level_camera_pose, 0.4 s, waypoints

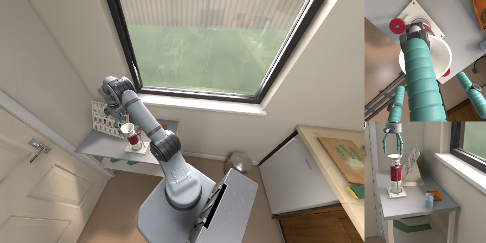R -408 682 564, -1 100 0, 15 0 99, 115. Base. Camera 989, 0 75 67, 100 0 0
R398670391499600500515500599115 B500500500

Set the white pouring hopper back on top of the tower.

R408662379500600500515500599128
